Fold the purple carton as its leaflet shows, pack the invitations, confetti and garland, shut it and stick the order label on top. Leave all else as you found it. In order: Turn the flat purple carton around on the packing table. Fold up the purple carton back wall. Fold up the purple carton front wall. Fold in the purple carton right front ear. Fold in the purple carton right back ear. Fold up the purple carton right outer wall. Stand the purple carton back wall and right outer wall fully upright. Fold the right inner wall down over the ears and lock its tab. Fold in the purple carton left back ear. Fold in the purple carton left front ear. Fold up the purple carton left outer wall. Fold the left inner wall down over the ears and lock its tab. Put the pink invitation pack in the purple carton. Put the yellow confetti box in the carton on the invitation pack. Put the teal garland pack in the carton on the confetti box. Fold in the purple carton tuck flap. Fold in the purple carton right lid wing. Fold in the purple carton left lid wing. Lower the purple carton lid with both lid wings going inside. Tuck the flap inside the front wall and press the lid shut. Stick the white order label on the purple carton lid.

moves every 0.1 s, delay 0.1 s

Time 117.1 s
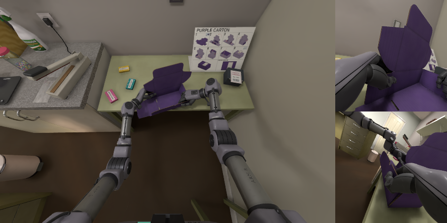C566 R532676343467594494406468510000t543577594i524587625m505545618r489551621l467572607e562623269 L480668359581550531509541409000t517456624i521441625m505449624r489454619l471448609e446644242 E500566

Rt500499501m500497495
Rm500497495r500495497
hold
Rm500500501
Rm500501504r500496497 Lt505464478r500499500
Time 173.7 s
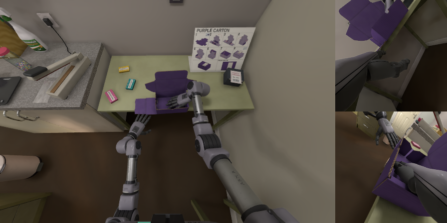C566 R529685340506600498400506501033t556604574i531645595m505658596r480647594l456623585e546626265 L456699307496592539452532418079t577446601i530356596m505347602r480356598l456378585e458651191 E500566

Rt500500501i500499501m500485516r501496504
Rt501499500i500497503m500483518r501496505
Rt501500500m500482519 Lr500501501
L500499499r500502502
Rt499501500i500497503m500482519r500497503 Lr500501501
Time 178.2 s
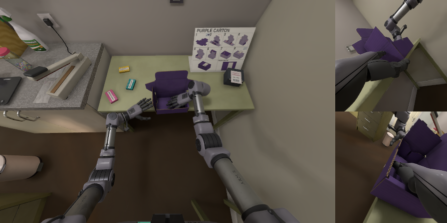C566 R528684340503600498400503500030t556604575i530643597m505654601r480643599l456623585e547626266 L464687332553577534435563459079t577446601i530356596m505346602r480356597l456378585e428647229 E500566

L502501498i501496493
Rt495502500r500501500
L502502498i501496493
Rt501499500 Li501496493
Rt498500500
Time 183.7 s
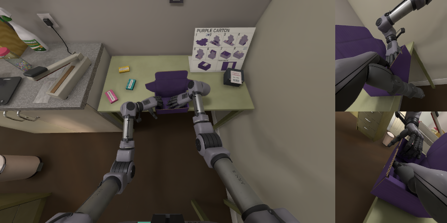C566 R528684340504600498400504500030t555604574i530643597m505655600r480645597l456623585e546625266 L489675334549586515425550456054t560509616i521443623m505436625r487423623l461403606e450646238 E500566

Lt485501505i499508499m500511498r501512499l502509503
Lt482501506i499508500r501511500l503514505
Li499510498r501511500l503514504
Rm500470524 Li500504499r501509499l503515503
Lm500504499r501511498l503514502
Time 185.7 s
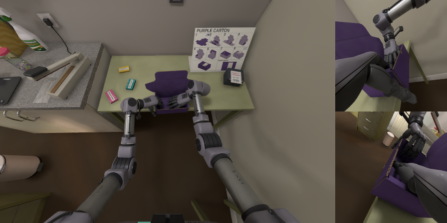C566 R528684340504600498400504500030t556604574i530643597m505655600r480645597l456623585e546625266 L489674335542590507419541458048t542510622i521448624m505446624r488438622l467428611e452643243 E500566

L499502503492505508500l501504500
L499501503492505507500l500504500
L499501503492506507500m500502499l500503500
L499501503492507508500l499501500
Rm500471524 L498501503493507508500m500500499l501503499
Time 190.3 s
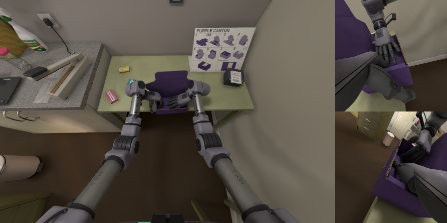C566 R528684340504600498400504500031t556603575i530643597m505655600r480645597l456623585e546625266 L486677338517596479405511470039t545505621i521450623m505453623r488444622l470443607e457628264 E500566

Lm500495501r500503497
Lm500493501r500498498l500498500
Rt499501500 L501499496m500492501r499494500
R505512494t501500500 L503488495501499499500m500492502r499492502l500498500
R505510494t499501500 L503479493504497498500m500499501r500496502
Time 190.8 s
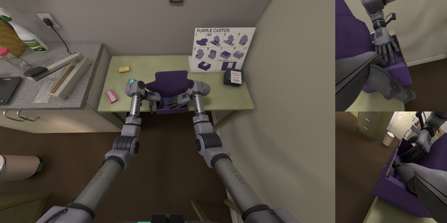C566 R528684340504600498400504500030t555604575i530643597m505655600r480645597l456623585e547625266 L486677338517596479405510470043t544505621i521449623m505445624r488444619l469440607e457628264 E500566

R505509495t500500499 L501477492508494496500t499499501m500504500r500501502l500499501
R505508495 L497482490510492495500t499498501i500499501m500505499
R506507495t497501500 L496484489511491494500t500497501l500500501
R506507495t499501500 L496486490510492495500t500496500r500501500l500501501
Rt498501501 L498492494506496497500l501504501
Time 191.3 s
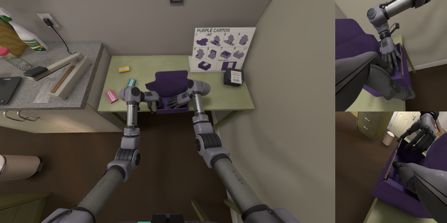C566 R528683340505600497400505501029t555604574i530643597m505653602r480645597l456623585e546625266 L486666335526597497411523461040t544503622i521448624m505448624r488443621l468436609e457637252 E500566

Lr500501500l502507500
Rt501499500 Lr500503500l502510499
Rm500472521 L499501499r500504499l503514497
Lt501500500i500498501l502509498
Rt501500500 Lt512490499i501485503m500491504r500499500
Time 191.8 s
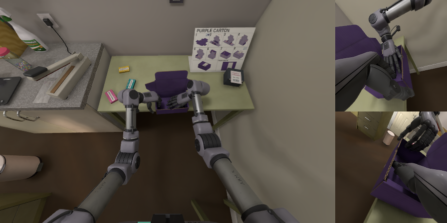C566 R528683340506600497400506501029t555604574i530643597m505653602r480645597l456623585e546626265 L486665334528596501412526461037t544500621i521448624m505448624r489445622l469438610e457640248 E500566

Lt533455486i505447499m500461508r499488503l500501500
Lt531424468i507427485m500430499r496452501l496482499
Lt498411456i507432473m500418479r493426487l490455488
Rm500473521 Lt477436467i504462477r493429474l489451481
Lt475469484i502484487r496458475l492464480
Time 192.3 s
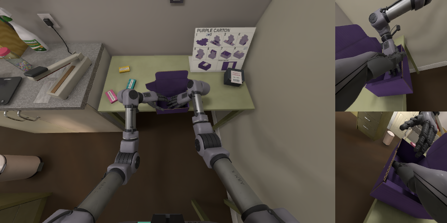C566 R528683340506600497400506501029t556604574i530643597m505652603r480645597l456623585e546625265 L485665334527596501412525461032t575414582i529368608m505366619r483383619l462406606e456640248 E500566

Rm500474520 Lt489492496i501494493m500490491l496483486
Lt496497499i501496495m500493492r499495494l498492492
Rm500474520 L501506498500500499500t498499500l499496495
L499524496500501497500t498499500
L496537495499503496500m500499499
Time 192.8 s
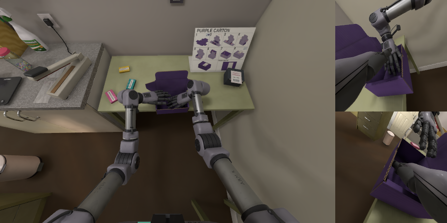C566 R528683340506600497400506501029t556604574i530643597m505653603r480645597l456623585e546626265 L485666334528596501412527461028t556396574i530360601m505347602r480355597l456379586e456640248 E500566

Rm500475520 L497532496
L500518499
L502512499
L502512498
L501513498l500501501
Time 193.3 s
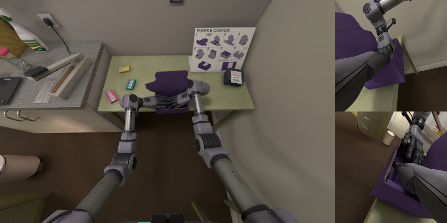C566 R528683340506600497400506501029t556604574i530643597m505653602r480645597l456623585e546626265 L484678334531595500412529463028t555396574i530360601m505347602r480355597l456378585e452641247 E500566

Rm500475520 L501515497l500501501
L501518496l500501501
L501521495l500501502
hold
Ll500501502
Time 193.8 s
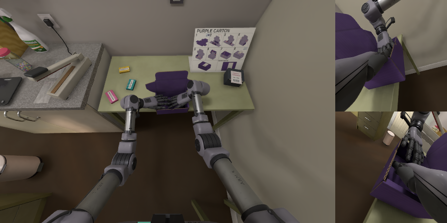C566 R528683340506600497400506501029t556604574i530643597m505653602r480645597l456623585e546626265 L484680335532595503412531464028t557396573i530360601m505347602r480355597l455376583e452641247 E500566

L500520493l501502503
Ll501503504
Rm500476520 Lt498500502l501504505
Ll501504505
R506508495 L500518493t497499502l501504505
R506507496 L500511495t494498501
R505507497 L500506496t493498501l501503504
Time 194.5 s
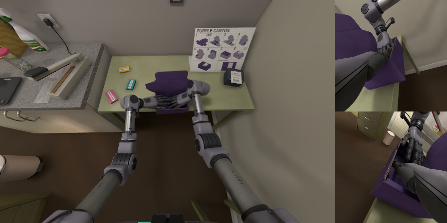C566 R528683340506600497400506501029t556604574i530643597m505653602r480645597l456623585e546626265 L484680334532595503412531464029t559397574i530360601m505347602r480355597l456377585e452641247 E500566

L500505497l501503504
Lt495499501
hold
hold
R506508496
R506508494m500476519 L501507494 B502500500
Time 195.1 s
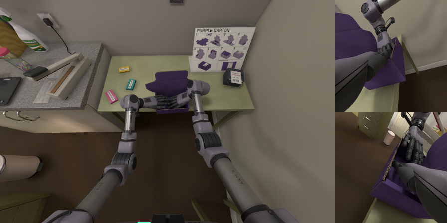C566 R528683340506600497400506500029t556604574i530643597m505653602r480645597l456623585e546625266 L484679334531595502412530464028t553396575i530360601m505347602r480355597l456378586e452641247 E500566

R507508490498502494500 L501507491l500502502 B505500501
R507508487 L502507488t500499500 B509500502
R508508484 L502507485t501500500 B511500502
R508508483499502494500m500477518 L502507484497500499500t501500499l500501501 B513500503
R509508481m500478518 L503507483t501500499 B514499503
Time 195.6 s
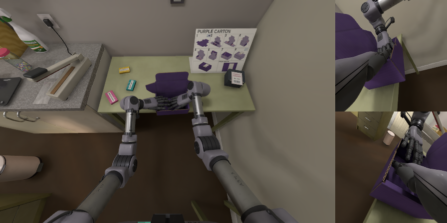C566 R529683337506600496400506501029t556604574i530643597m505652603r480645597l456623585e545629262 L485679331531595502412530464028t554396575i530360601m505347602r480355597l456379586e453643244 E500566

R509508481 L503506482497500500500 B515499503
R508508482 L503506482 B514500502
R508508484m500478518 L503506484 B513500502
R508508486498502494500 L502506486t502500500 B510500502
R508508489 L502506489 B508500502
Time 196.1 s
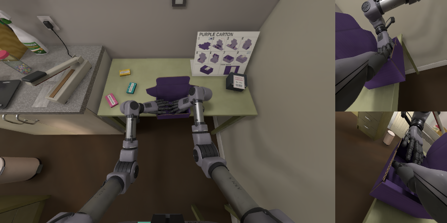C566 R530683330506600497400506502029t556604574i530643597m505653603r480645597l456623585e545635255 L486679324531595501411530465028t554396574i530359601m505347602r480355597l456378586e455645238 E500566

R506508492m500479518
L500506496497500500500t501500500
hold
Ll500501501
Rm500478518 L500506497
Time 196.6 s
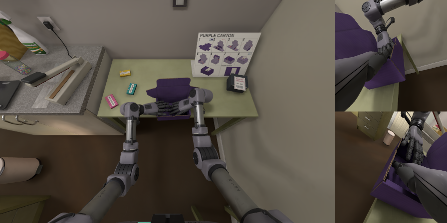C566 R530683327506600496400507503029t556604574i530643597m505653602r480645597l456623585e545636253 L486679322531595501411530465029t558397574i530359601m505347602r480355597l456378585e455646236 E500566

hold
Lt499500500
Lt499500500l500501502
hold
Lt499500501
hold
R501501499500500500500 L501501499500500500500l501503504
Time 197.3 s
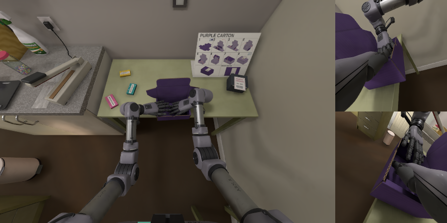C566 R530683327506600496400507503029t556604574i530643597m505653602r480645597l456623585e545636253 L486679322531595501411530465028t555396574i530359600m505347602r480355597l455376584e455646236 E500566

R501501505m500479518 L501501506
R502502512499502498500m500481515 L501502514499501499500l501504504
R503503518499503496500m500483513 L499501520498501500500l501505505
R503503521 L498501523498501500500t500500499l500500499
R502504521500504496500m500487510 L499501523499501500500
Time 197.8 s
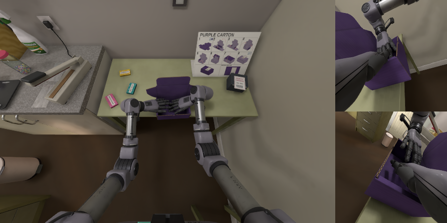C566 R530682332503600496400503503026t556604574i530643597m505646609r480645597l456623585e546634257 L486679328531595502410530467028t555396575i530359600m505347602r480355597l457382590e455644242 E500566

R502504521m500489509 L499501524499501500500l499497496
R502504521500504495500m500490508 L499500524499501500500t499499500
R502504521500505495500m500491507 L499500525499501500500t500500501l499497497
R501504521m500493506 L499500524499501500500l499497497
R502504520499505496500m500494505 L499500522499501500500t501500500l499497497
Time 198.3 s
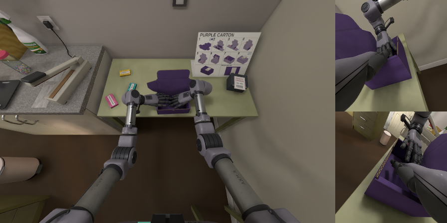C566 R530682342503600497400503505026t556604574i530643597m505647609r480645597l456623585e547626266 L486679339531595500409530470028t555396574i530359600m505347602r480355597l456380587e453637254 E500566

R502503514m500492507 L500500516
Rm500493506 L500500509l500497497
Rm500494506 Lt501501500
R501504500m500495505 Lt500500501
Rm500496504 Ll500498497
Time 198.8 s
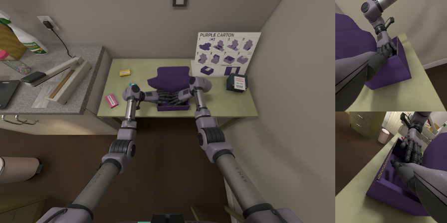C566 R530682346504600496400504508027t556604574i530643597m505648608r480645597l456623585e548620271 L486679344531595499409529471028t556396574i530359600m505347602r480355597l456378585e452632261 E500566

Rm500496504 Lt499500500
R501503500m500497503 L500499500t499499500l500498498
R502496498500500499500 L500492501l500499499
R503488495500499502500m500498502 L500483501t499499500
R504482494500498504500 L500476501t499500500l500499498
R505479494500498506500m500506494 L500476500t501500500l500500499
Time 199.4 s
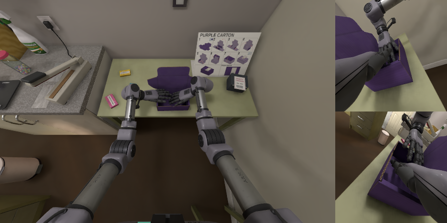C566 R531679345501600497400502506026t556604574i530643597m505647609r480645597l456623585e549622269 L486674344531595499409529471028t555396574i530359600m505347602r480355597l455377584e452632260 E500566

R507471495500500511500m500506493 L495481498t498499500l500501501
R512464495500503515500m500505494 L488487496t495498500l500502502
R526466494501506512500 L484491495t497499500l500501502
R540471491500508506500 L484490495
R547476488499510503500 L484491495t502501500
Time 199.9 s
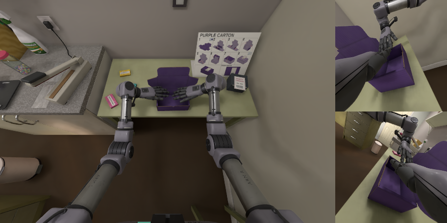C566 R538663342483599499402484510029t556604574i530643597m505653602r480645597l456623585e558627265 L481666342531595499409529471027t553395574i530359600m505347602r480355597l456377584e450633259 E500566

R548478485499512502500 L484490495t503501500
R539478475498515503500 L484491495
R528477465496517504500 L484490495
R519476457495519506500 L484491495
R513477456495519507500 L484490495
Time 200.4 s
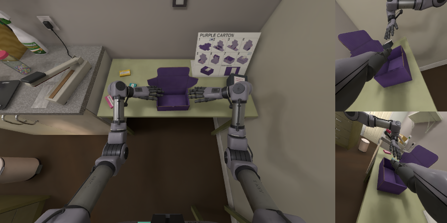C566 R557651329479598500409480535029t556604574i530643597m505653602r480645597l456623585e580635251 L473661340531595499409529471028t556396574i530359600m505347602r480355597l456378585e443634258 E500566

R511477456496518507500 L484491495
R510478457496517507500 L485491495
R506485470496512505500 L490494497
R502494488
hold
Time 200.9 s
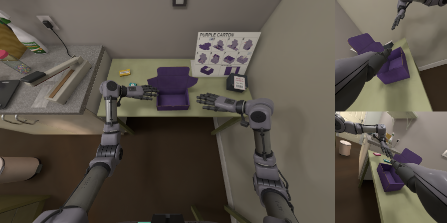C566 R561641310470595501423475559029t556604574i530643597m505653602r480645597l456623585e605635225 L466657338531595499409530471028t556396574i530359600m505347602r480355597l456378585e437635257 E500566

hold
hold
hold
R500500500
R500500500 L499500501
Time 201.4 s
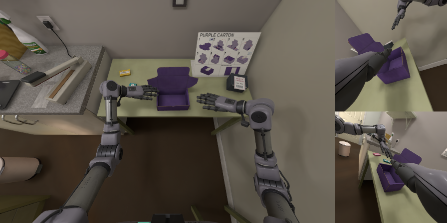C566 R561641311469595501424475559029t556604574i530643597m505653602r480645597l456623585e605635225 L466657338531595499409529471028t556396574i530359600m505347602r480355597l456378585e437635256 E500566

hold
hold
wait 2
Lt509507503i500501501m500502502r500501501
Lt522529518i499512511m500511510r501505505l500501502
Lt516559536i497525519m500526518r502515513l501505506
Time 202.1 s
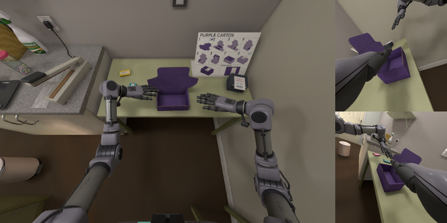C566 R561641310469595501424475559029t556604574i530643597m505653602r480645597l456623585e606635224 L466657338531595499409529471029t558397575i530360601m505347602r480355597l456378585e437635256 E500566

Lt485583545i497525517m500531518r503529520l502510510
Lt443584533i498520511m500529512r503529517l504516514
Lt444560514m500520506l503511509
Lt467532500m500513503r501511504l502508506
Lt487513497m500507501
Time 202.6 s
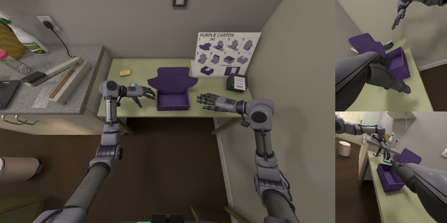C566 R561641310469595501424475559029t556604574i530643597m505653602r480645597l456623585e606635224 L466657338531595499409529471094t529499626i526393624m505387624r483388620l460395601e437635256 E500566

L499500500500499500500t494505498
L496499501499494503500
L491498502498488506500
L489497502498484507500
L488498502498483507500
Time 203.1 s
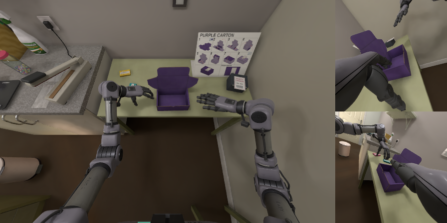C566 R561641310469595501424475559029t556604574i530643597m505653602r480645597l456623585e606635224 L464656339527596500411525463096t515512623i526394624m505394625r484393621l460398603e437636255 E500566

L488498502498483508500
L489497502498484508500
L493498501498489505500
hold
hold
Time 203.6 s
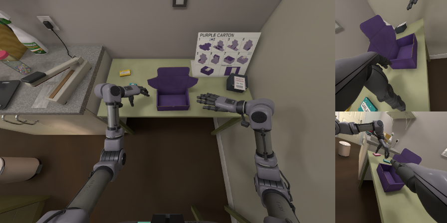C566 R561641310469595501424475559029t556604574i530643597m505653602r480645597l456623585e606635224 L458655340515599502422514439096t515512623i526394624m505394625r484393621l460398603e440639251 E500566

L500500500
hold
hold
L500500501
L499500501
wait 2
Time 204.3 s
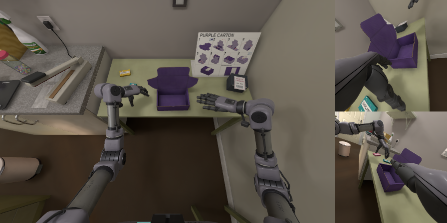C566 R561641310469595501424475559029t556604574i530643597m505653602r480645597l456623585e606635224 L458655340515599502422513439096t515512623i526394624m505394625r484393621l460398603e440638252 E500566

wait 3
B498499493
B494497479
B490495462
B486493447
B482491435
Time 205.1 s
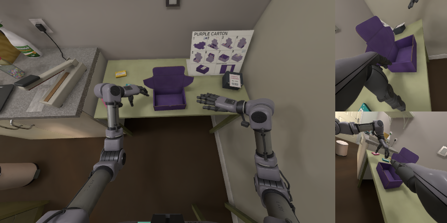C566 R561641311469595501424475559029t556604574i530643597m505653602r480645597l456623585e606635224 L457655340515599502422513439096t515512623i526394624m505394625r484393621l460398603e440639251 E500566

B480490430
B480490429
B482491433
B485493444
B488495456
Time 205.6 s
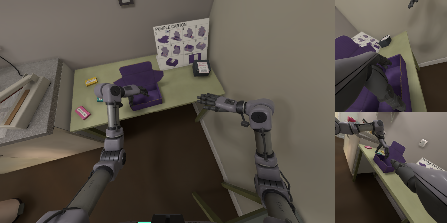C566 R562641310469595501424475560029t556604574i530643597m505653602r480645597l456623585e606635224 L458655340515599502422513439096t515512623i526394624m505394625r484393621l460398603e440638252 E500566

B493497474
hold
hold
L499499502
hold
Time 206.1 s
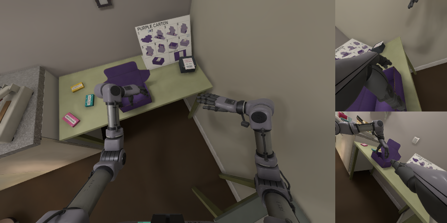C566 R561641311469595501424475559029t556604574i530643597m505653602r480645597l456623585e606635224 L458655340515599502422513439096t515512623i526394624m505394625r484393621l460398603e440638252 E500566

hold
hold
R500500500
hold
hold
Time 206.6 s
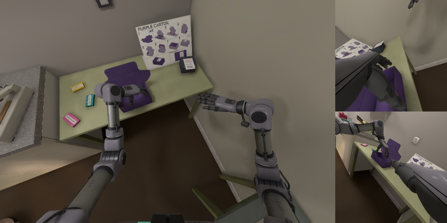C566 R561641310469595501424475559029t556604574i530643597m505653602r480645597l456623585e606635224 L458655340515599502422513439096t515512623i526394624m505394625r484393621l460398603e440638252 E500566

hold
hold
L497500499t500498501i500503501r500501500
L479501496500498501500t500491501i499507501m500504500r500505500l501503501
L459502491499497501500t500490501i499508501m500507500r501508500l501505503
L448503489499496502500i499506500m500510500r501506500l502507504
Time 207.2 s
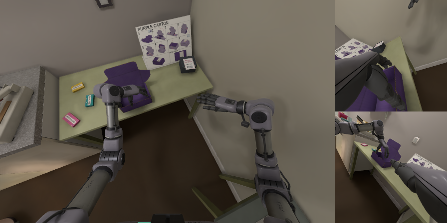C566 R562641310469595501424475559029t556604574i530643597m505653602r480645597l456623585e606635224 L455655339515599502423513438096t515509624i526397625m505395625r484395621l460399604e437639251 E500566

L446503488500496502500t500497500i500505500m500505500r501506500
L447502489500496502500t500498500i500501500m500501500r500505500l500501501
L448503488499496502500t500499500i500502500m500502500l500501500
L447502489499496502500i500501500
L447503489499496502500
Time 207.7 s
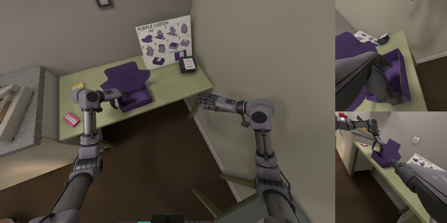C566 R561641310469595501424475559029t556604574i530643597m505653602r480645597l456623585e606635224 L428657334511599502427510433082t515501624i525404625m505403625r485405621l462405607e413636243 E500566

L447503489499496502500m500501500l500502501
L447503489500496502500
L447502489500496502500
L447503488499496502500l500499500
L449502489499496501500
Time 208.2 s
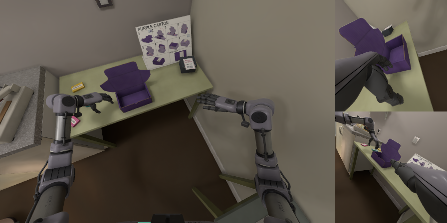C566 R561641310469595501424475559029t556604574i530643597m505653602r480645597l456623585e606635224 L401658328507600502431506427081t515501624i525406625m505405625r485405621l462408608e392627234 E500566

L448502489500496502500
L447503489500496502500
L448503489499496502500
L448502489499496502500
L449502490500496502500
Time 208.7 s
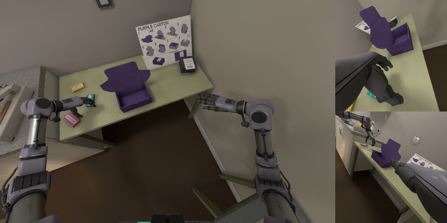C566 R561641310469595501424475559029t556604574i530643597m505653602r480645597l456623585e606635224 L373659322505600501437504423081t515501624i525406625m505405625r485405621l462407607e380616229 E500566

L448503489500496502500
L448502489499496502500
L447502489499496503500
L452502490499497503500
L470502493
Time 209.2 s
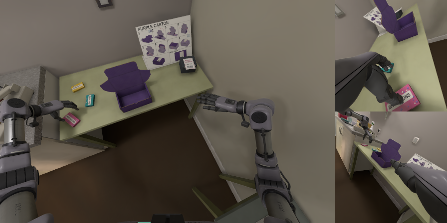C566 R561641310469595501424475559029t556604574i530643597m505653602r480645597l456623585e606635224 L346660317502600501442501418081t515501624i525406625m505405625r485405621l462407607e376608233 E500566

L490501498
L500501500
hold
L500502500
L501511499500499500500
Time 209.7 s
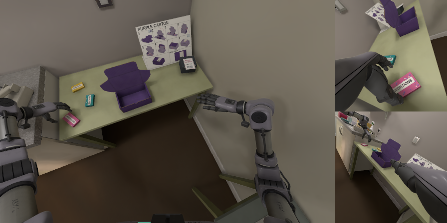C566 R561641310469595501424475559029t556604574i530643597m505653602r480645597l456623585e606635224 L339661315500600500443500418081t515501624i525406625m505405625r485405621l462407607e376605238 E500566

L502522499
L502529498500499500500
L502529499
L501522499
L500516500
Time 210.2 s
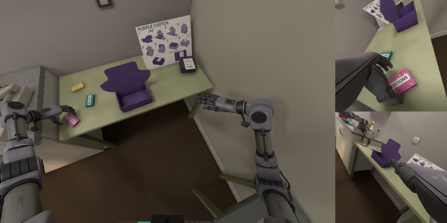C566 R561641310469595501424475559029t556604574i530643597m505653602r480645597l456623585e606635224 L339671315500600500444500417081t515501624i525406625m505405625r485405621l462407607e379607241 E500566

L499513500
L500512501
L500508500
hold
hold
